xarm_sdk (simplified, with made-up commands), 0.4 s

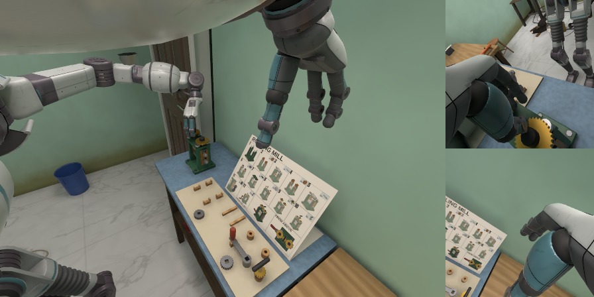R 577 -383 566, 0 0 -100, 100 0 0, 119, tips 21 -14 152, 30 130 154, 6 130 155. L 679 286 220, -2 -3 -100, 58 81 -4, 22, tips 21 -41 151, 34 -84 155, 9 -83 154. Camera 311 -565 721, 46 70 -56, 83 -55 -1
right.set_servo_cartesian([577.5, -382.9, 565.8, 179.8, 0.0, 90.0])
right.set_gripper_position(850)
right.move_thumb(21.3, -13.6, 151.9)
right.move_index(29.9, 129.6, 153.6)
right.move_middle(5.7, 130.3, 154.5)
left.set_servo_cartesian([678.6, 285.7, 220.4, -177.8, 0.2, 144.2])
left.set_gripper_position(159)
left.move_thumb(20.7, -40.9, 151.1)
left.move_index(34.1, -83.5, 154.9)
left.move_middle(9.3, -83.5, 154.2)

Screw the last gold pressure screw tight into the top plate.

right.set_servo_cartesian([578.3, -380.8, 566.4, 179.8, 0.1, 90.1])
right.move_thumb(21.2, -13.5, 151.9)
left.set_servo_cartesian([677.5, 299.0, 217.3, -177.6, 0.2, 144.3])
left.set_gripper_position(307)
left.move_thumb(20.7, -19.3, 154.8)
left.move_middle(9.5, -83.5, 154.3)
